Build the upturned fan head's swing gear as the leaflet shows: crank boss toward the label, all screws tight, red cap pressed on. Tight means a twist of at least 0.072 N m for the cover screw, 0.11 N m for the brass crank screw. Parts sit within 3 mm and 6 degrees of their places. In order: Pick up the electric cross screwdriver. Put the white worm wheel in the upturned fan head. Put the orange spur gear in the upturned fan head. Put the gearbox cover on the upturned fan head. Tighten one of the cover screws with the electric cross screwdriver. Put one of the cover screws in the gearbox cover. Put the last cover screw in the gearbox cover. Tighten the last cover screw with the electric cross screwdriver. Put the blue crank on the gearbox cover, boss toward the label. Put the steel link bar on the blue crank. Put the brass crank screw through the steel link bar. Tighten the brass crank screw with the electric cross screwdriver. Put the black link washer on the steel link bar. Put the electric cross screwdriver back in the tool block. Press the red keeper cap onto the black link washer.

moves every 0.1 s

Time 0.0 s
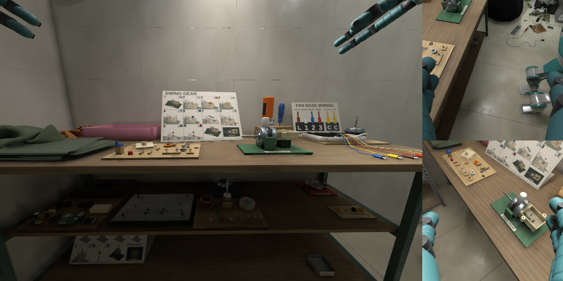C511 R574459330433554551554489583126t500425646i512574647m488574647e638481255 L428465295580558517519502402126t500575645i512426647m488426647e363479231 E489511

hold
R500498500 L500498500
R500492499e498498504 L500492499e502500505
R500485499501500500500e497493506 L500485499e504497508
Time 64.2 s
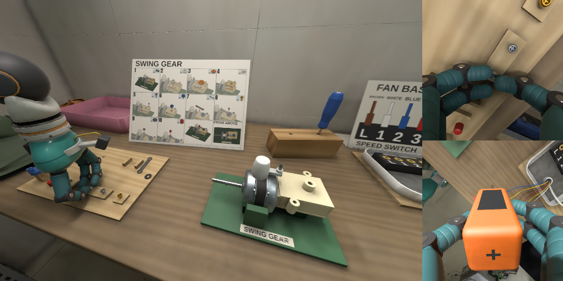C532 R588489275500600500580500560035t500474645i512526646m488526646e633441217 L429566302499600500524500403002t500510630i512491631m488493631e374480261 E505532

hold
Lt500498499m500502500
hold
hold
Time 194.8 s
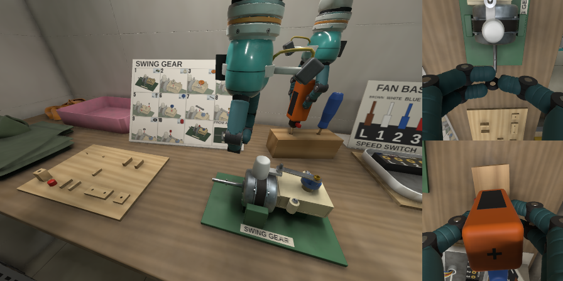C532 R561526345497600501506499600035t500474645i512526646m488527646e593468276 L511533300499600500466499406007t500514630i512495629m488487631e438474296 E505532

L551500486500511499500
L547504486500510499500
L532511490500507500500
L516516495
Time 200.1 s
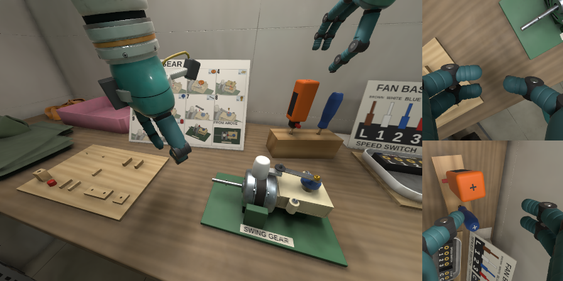C532 R568498344501585553506447584067t500457645i512542647m488542647e615457260 L480537300508598519566509426022t500520629i512481630m488481631e402478286 E505532

R505488497519500500500 L457507505501471496500
R503494499510500500500 L456508505500471496500
R501498500504500500500 L456508505499471496500
L457507505499471497500
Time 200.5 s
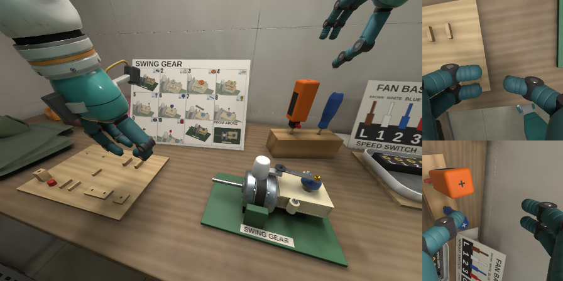C532 R569495344501576564506436576067t500457645i512542647m488542647e621458253 L463540302506598521590504456022t500520629i512481630m488481631e386478275 E505532

L457508505498471497500
L457508505497471497500
L456508505497471497500
L457507505496471498500
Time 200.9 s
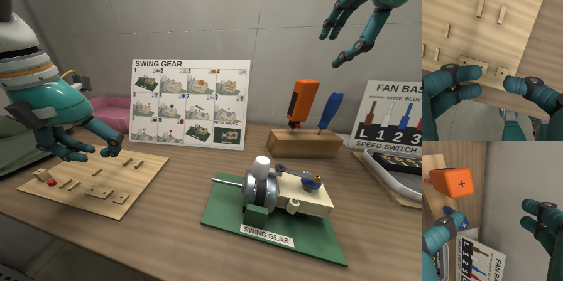C532 R569495344501576564506436576067t500457645i512542647m488542647e621458253 L442544304501598519600498504022t500520629i512481630m488481631e375475264 E505532

L457507505496471498500
L457507505495471497500
L457507505495471497500
L457507506495471498500
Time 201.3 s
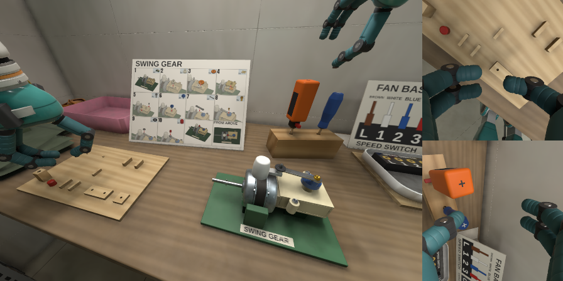C532 R569495344501576564506436576067t500457645i512542647m488542647e621458253 L425546306498599512591496542022t500520629i512481630m488481631e368471255 E505532

L457508505494471498500
L458509505494470497500
L460511505495470497500
L467518504496470498500
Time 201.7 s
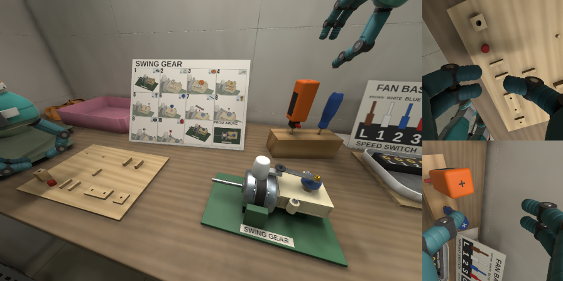C532 R569495344501576564506436576067t500457645i512542647m488542647e621458253 L405551308499600502559499581022t500520629i512481630m488481631e366468249 E505532

L476526503497469499500
L487528502498475500500
L495523501499483500500
L499513500500490500500
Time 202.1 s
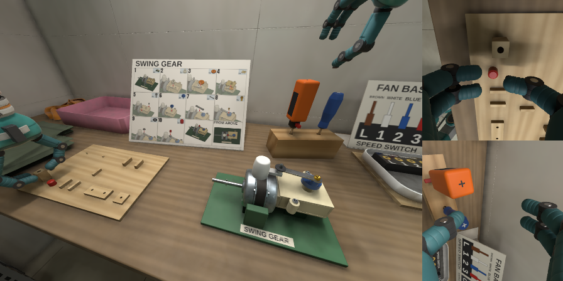C532 R569496344501577564506436576067t500457645i512542647m488542647e621458253 L400562308500600499529501596022t500520629i512481630m488481631e366474249 E505532

L501505499
hold
hold
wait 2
L500500501
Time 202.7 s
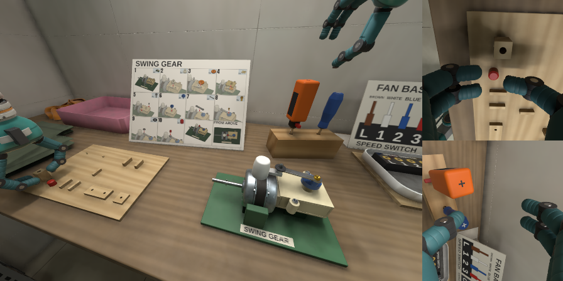C532 R569495344501576564506436576067t500457645i512542647m488542647e621458253 L401562308500600499527501596022t500520629i512481630m488481631e366474250 E505532

L500503501
L500507501
L500511500
L500512500
